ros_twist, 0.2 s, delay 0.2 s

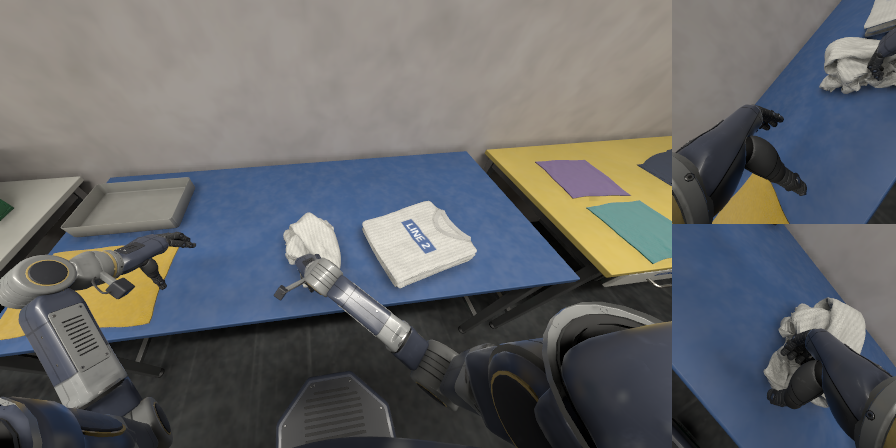R 447 37 42, 0 1 -100, 94 33 1, 59, tips 15 10 125, 21 84 125, 4 84 125, -12 85 122, -28 87 109. L 458 359 202, 16 -7 -98, -89 42 -18, 96, tips 15 12 123, 21 -106 124, 4 -106 125, -13 -107 122, -28 -104 102. Base. Head -8 50. Camera 109 -9 716, 63 -9 -77, -14 -99 0

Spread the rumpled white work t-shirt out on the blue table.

right_twist: {linear: {x: -0.001, y: 0.000, z: -0.008}, angular: {x: 0.00, y: 0.00, z: 0.00}}
right_gripper: {position: 0.059}
right_thumb: {thumb_x: 0.000, thumb_y: 0.000, thumb_z: 0.000}
right_index: {index_x: 0.000, index_y: 0.000, index_z: 0.000}
right_middle: {middle_x: 0.000, middle_y: 0.000, middle_z: 0.000}
right_ring: {ring_x: 0.000, ring_y: 0.000, ring_z: 0.000}
right_little: {little_x: 0.000, little_y: 0.000, little_z: 0.000}
left_twist: {linear: {x: 0.000, y: 0.000, z: 0.000}, angular: {x: 0.00, y: 0.00, z: 0.00}}
left_gripper: {position: 0.096}
left_thumb: {thumb_x: 0.000, thumb_y: 0.000, thumb_z: 0.000}
left_index: {index_x: 0.000, index_y: 0.000, index_z: 0.000}
left_middle: {middle_x: 0.000, middle_y: 0.000, middle_z: 0.000}
left_ring: {ring_x: 0.000, ring_y: 0.000, ring_z: 0.000}
left_little: {little_x: 0.000, little_y: 0.000, little_z: 0.000}
cmd_vel: {linear: {x: 0.000, y: 0.000}, angular: {z: 0.00}}
head: {pan: 0.00, tilt: 0.00}
